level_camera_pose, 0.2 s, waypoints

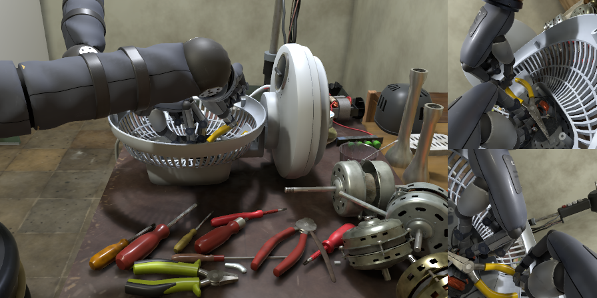R 18 295 700, 40 85 36, -21 -30 93, 0, tips 15 41 124, 16 53 125, 6 43 69, -10 41 61, -22 40 55. L -55 346 696, 39 92 6, -92 39 -1, 0, tips 14 -40 122, 23 -48 125, 6 -57 125, -10 -41 60, -22 -40 54. Camera 396, 1 45 89, 100 -2 0
R505574425540585536479470593000t500500500i500500500m500500500r500500500l500500500 L486587424539592506408539499000t500500500i500500500m500500500r500500500l500500500

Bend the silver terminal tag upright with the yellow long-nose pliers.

R505574425539585536480470593004t500489501i499509500m500501504r500499505l501498503 L486590425537593505407537500000t502498500i500502499m500506499
